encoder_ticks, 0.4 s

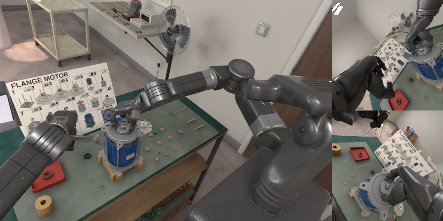R joints 107 26 -101 105 72 -62 62, 480 1 1083, 0 0 -100, 90 43 0, 37, tips 15 21 124, 23 72 125, 7 74 126, -10 43 56, -22 42 51. L joints 116 65 -106 122 69 -41 40, 480 181 1145, 29 -17 -94, -81 47 -34, 25, tips 16 -19 107, 16 -74 108, 6 -44 74, -10 -40 66, -22 -39 60. Torso joints 347. Base. Camera -4 337 1664, 52 -59 -62, -64 -75 17
3270,2341,897,3245,2863,1346,2749,37,15,21,124,23,72,125,7,74,126,-10,43,56,-22,42,51,3364,2791,838,3435,2838,1585,2506,25,16,-19,107,16,-74,108,6,-44,74,-10,-40,66,-22,-39,60,347,0,0,2048

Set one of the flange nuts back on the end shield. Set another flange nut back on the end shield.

3267,2337,883,3245,2852,1358,2759,22,16,41,119,23,63,123,6,63,122,-10,43,55,-22,42,51,3362,2791,837,3434,2836,1588,2506,25,16,-19,107,16,-74,108,6,-44,74,-10,-40,66,-21,-40,59,348,0,0,2048
